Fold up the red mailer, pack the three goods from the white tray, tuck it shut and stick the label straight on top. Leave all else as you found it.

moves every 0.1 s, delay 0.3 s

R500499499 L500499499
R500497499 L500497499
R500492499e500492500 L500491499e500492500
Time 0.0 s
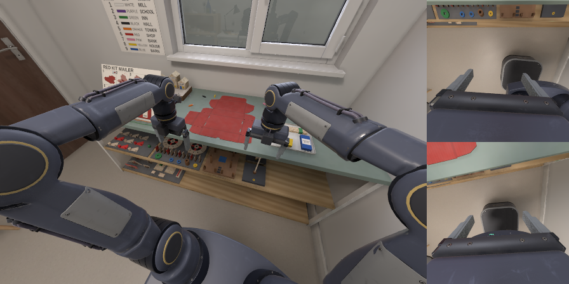C546 R545606339500600500593500463110e568540264 L460605348500600500593500463110e432537275 E522545

R500484499e500483500 L501483499e500483500
R500477499e500478500 L501477499e500478500
R500473499e500478500 L500473499e500478500
R500473499e500478500 L500473499e500479500
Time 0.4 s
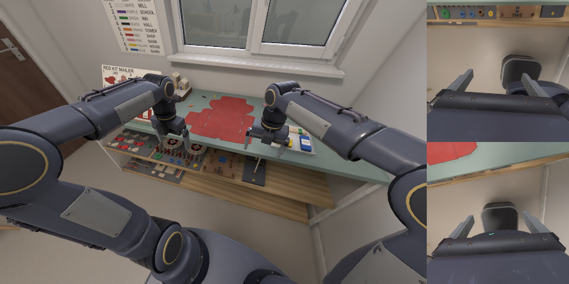C546 R545605339500600500593500463110e568540264 L460604348500600500593500463110e432537275 E522546

R500477499e500479500 L500478499e500479500
R501479499e500479500 L500479499e500479500
R501479499e500479500 L500479499e500479500
R500478499e500479500 L501478499e500479500
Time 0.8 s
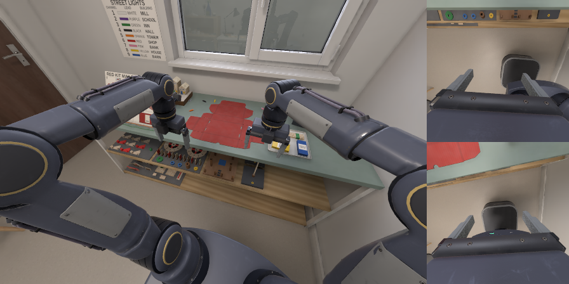C546 R545604339500600500593500463110e568541264 L460603348500600500593500463110e432538275 E522545

R500478499e500479500 L500478499e500479500
R500482499e500480500 L500481498e500479500
R500488499e501481501 L500487498e500481501
hold
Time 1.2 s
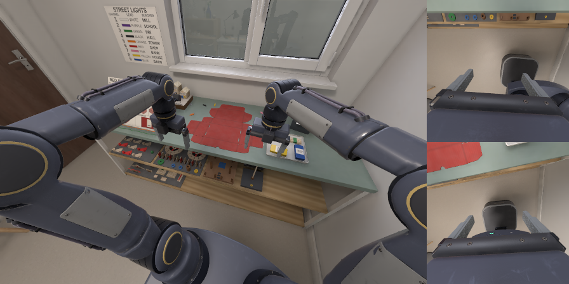C546 R545604339500600500593500463110e568541264 L460603348500600500593500463110e432538275 E522545

hold
R501499498
hold
L501498499
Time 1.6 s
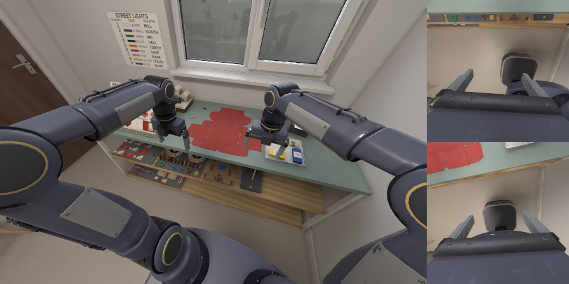C546 R545606339500600500593500463110e568540264 L460605348500600500593500463110e432537275 E522545

R500499499 B501501500
B504508502
B510519506
B517532510
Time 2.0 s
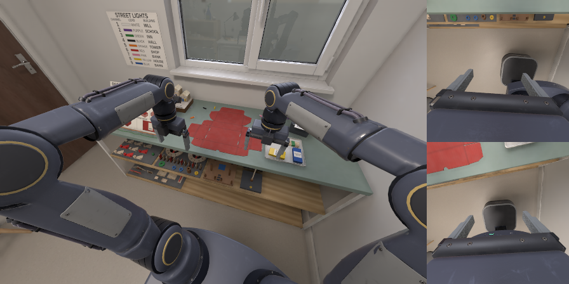C546 R545606339500600500593500463110e568540264 L460605348500600500593500463110e432537275 E522545

B523541513
B526548515
B528553516
B528553516
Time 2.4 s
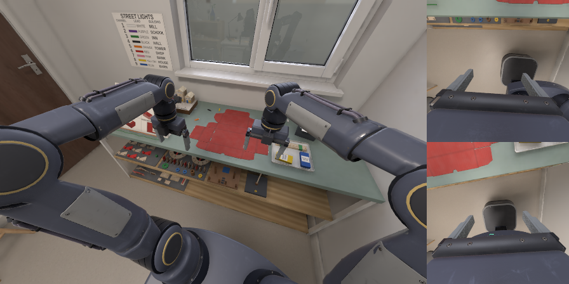C546 R545605339500600500593500463110e567540265 L460604348500600500593500463110e432537276 E522546

B527550515
B524544513
B518533510
B512522507
